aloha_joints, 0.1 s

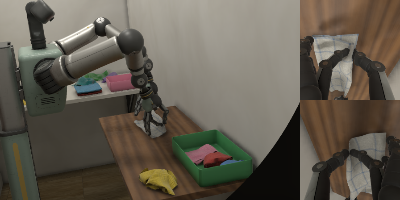R joints 115 29 -124 119 -60 -13 -2, 539 -141 58, 37 -1 -93, -93 5 -37, 0, tips 0 -11 144, 23 78 145, 0 7 146, -23 77 145. L joints 114 14 -124 94 -60 18 -13, 557 75 59, 4 0 -100, 100 -3 4, 0, tips 0 7 145, 23 -78 145, 0 -7 149, -23 -88 141. Torso joints 649. Base. Camera -3 -1859 686, 27 92 -27, 95 -30 -9
[1.982, 0.247, -2.166, 1.645, -1.043, 0.318, -0.228, 0.00, 0.000, 0.007, 0.145, 0.023, -0.078, 0.145, 0.000, -0.007, 0.149, -0.023, -0.088, 0.141, 2.001, 0.506, -2.162, 2.072, -1.051, -0.225, -0.029, 0.00, 0.000, -0.011, 0.144, 0.023, 0.078, 0.145, 0.000, 0.007, 0.146, -0.023, 0.077, 0.145, 0.649, 0.000, 0.000, 0.000]

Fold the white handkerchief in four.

[1.994, 0.255, -2.157, 1.670, -1.050, 0.317, -0.212, 0.00, 0.000, -0.002, 0.141, 0.023, -0.078, 0.145, 0.000, 0.011, 0.140, -0.023, -0.089, 0.140, 2.013, 0.513, -2.157, 2.092, -1.061, -0.222, -0.017, 0.00, 0.000, -0.004, 0.142, 0.023, 0.078, 0.145, 0.000, -0.005, 0.141, -0.023, 0.077, 0.145, 0.649, 0.000, 0.000, 0.000]
